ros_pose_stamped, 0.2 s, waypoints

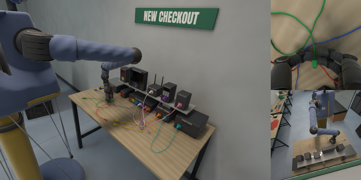R 659 -31 12, 10 -14 -99, 83 56 0, 9, tips 0 -17 158, 15 15 160, -15 15 160. Base. Camera -145 -1050 787, 68 58 -45, 67 -74 6
pose: {position: {x: 0.6590, y: -0.0306, z: 0.0118}, orientation: {x: 0.469, y: 0.879, z: -0.037, w: 0.074}}
gripper: {position: 0.0094}
thumb: {thumb_x: 0.0000, thumb_y: -0.0170, thumb_z: 0.1584}
index: {index_x: 0.0152, index_y: 0.0147, index_z: 0.1600}
middle: {middle_x: -0.0152, middle_y: 0.0151, middle_z: 0.1599}
base: {forward: 0.0000, left: 0.0000, turn_left: 0.000}

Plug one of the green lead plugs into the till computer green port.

pose: {position: {x: 0.6591, y: -0.0305, z: 0.0118}, orientation: {x: 0.469, y: 0.879, z: -0.038, w: 0.075}}
gripper: {position: 0.0023}
thumb: {thumb_x: 0.0000, thumb_y: -0.0135, thumb_z: 0.1584}
index: {index_x: 0.0152, index_y: 0.0097, index_z: 0.1599}
middle: {middle_x: -0.0152, middle_y: 0.0100, middle_z: 0.1599}
base: {forward: 0.0000, left: -0.0001, turn_left: 0.000}
